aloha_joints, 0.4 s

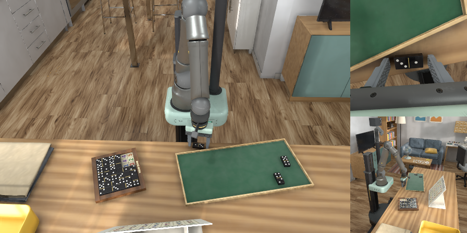R joints -21 11 -9 142 4 27 17, 339 67 18, 0 0 -100, -13 -99 0, 67. Torso joints 409. Base. Camera 1161 41 912, -75 -7 -66, -7 100 -3
[-0.374, 0.192, -0.161, 2.481, 0.064, 0.471, 0.291, 0.61, 0.409, 0.000, 0.000, 0.000]

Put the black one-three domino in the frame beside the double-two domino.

[-0.375, 0.190, -0.161, 2.481, 0.064, 0.472, 0.291, 0.38, 0.409, 0.000, 0.000, 0.000]
